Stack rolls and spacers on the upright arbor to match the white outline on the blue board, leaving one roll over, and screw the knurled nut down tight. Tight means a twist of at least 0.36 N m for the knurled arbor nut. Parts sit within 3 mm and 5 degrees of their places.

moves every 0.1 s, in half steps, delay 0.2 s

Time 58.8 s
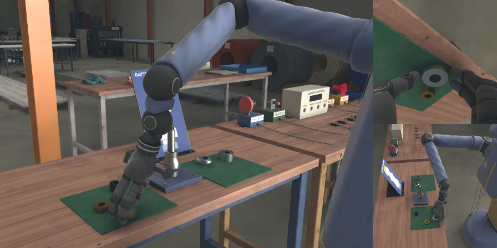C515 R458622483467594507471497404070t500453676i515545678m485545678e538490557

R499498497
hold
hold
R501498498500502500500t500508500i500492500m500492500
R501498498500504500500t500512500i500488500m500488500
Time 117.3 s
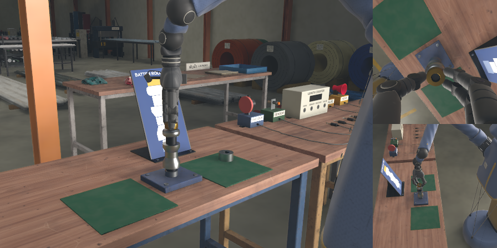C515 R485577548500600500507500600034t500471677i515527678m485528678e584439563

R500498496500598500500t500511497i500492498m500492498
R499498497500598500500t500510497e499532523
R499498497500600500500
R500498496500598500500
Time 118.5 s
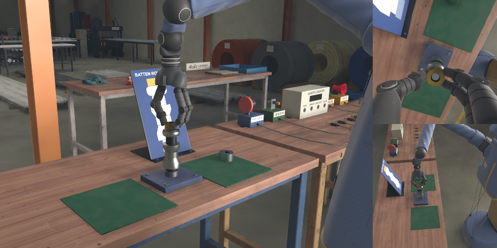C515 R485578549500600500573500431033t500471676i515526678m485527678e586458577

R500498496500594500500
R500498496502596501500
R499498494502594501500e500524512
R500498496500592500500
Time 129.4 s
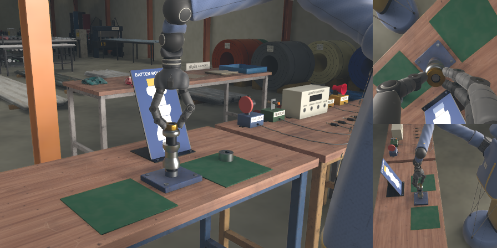C515 R486579548500600500400500508031t500473675i515525677m485527677e587465580

R499498497500508500500t500499500i500501500m500501500e496494495
R501496498500508500500t500498500i500503500m500502500e496484491
R500490496500506500500t500497500i500503500m500503500e499480490
R500482496t500494500i500507500m500506500e500478488
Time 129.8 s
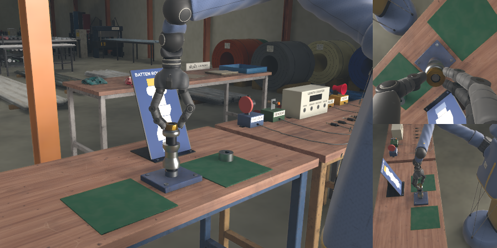C515 R486579548500600500401500513035t500470676i515527677m485529677e587463579

R503466495t500483500i500516500m500515500e505476489
R506450490t500482501i500519501m500517501
R513436480
R520426468
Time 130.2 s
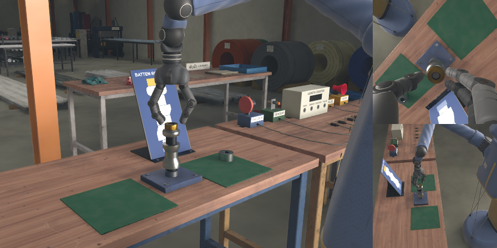C515 R487572547499600500401500515062t500456676i515540678m485541678e589457577

R531426451t500498500m500503500e526444474
R541434439501500498500e531428463
R539450442e526452474
R533464452e520478491
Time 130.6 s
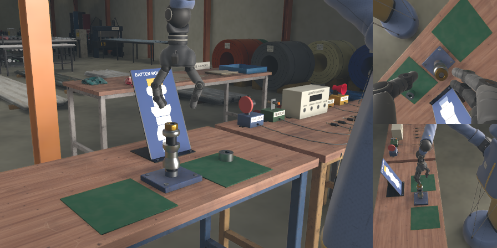C515 R493557538499600500401499515075t500450677i515548678m485548678e595444571

R524476466e513490499
R514486478e507496500
R506492487
hold
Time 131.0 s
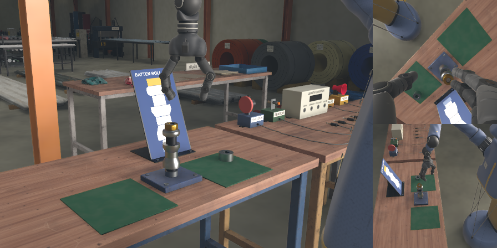C515 R499551530500600500401500515075t500450677i515548678m485548678e599440570

hold
hold
hold
hold
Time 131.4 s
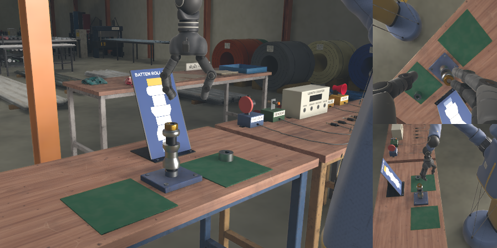C515 R499551530500600500401500515075t500450677i515548678m485548678e599440569

hold
hold
hold
hold
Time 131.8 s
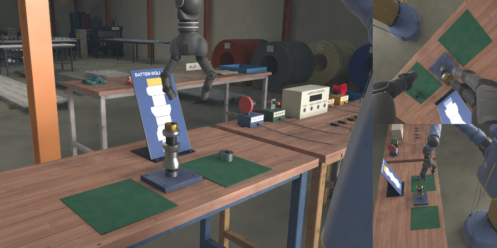C515 R499551530500600500401500515075t500450677i515548678m485548678e599440569

hold
hold
hold
hold
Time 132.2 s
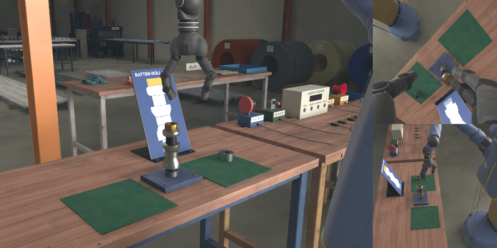C515 R499551530500600500401500515075t500450677i515548678m485548678e599440569

done
